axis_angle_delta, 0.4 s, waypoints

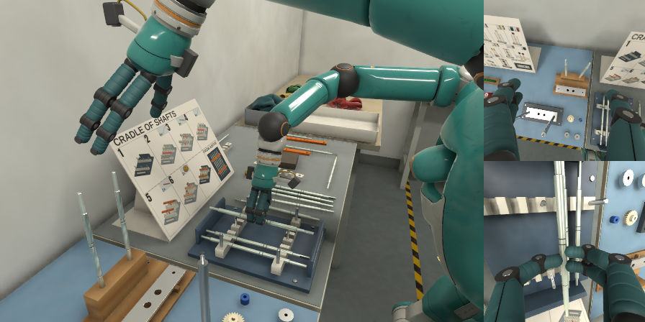R 509 131 80, 2 30 -95, 0 95 30, 2, tips 0 -11 128, 12 9 130, -12 8 130. L 613 406 410, 51 10 -86, 10 -99 -5, 126, tips 0 75 146, 12 -74 146, -12 -74 146. Base. Camera 314 739 554, 33 -84 -43, -93 -37 1

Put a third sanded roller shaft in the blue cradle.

right position: -0.1 -0.2 -4.1; gripper: 0.0; thumb: 0.0 1.7 -1.2; index: 0.0 -1.4 -0.9; middle: 0.0 -1.5 -1.0
left position: 0.0 0.0 0.0; thumb: 0.0 -0.1 0.0; index: 0.0 0.0 0.0; middle: 0.0 0.0 0.0
base: 0.0 0.0 0.0
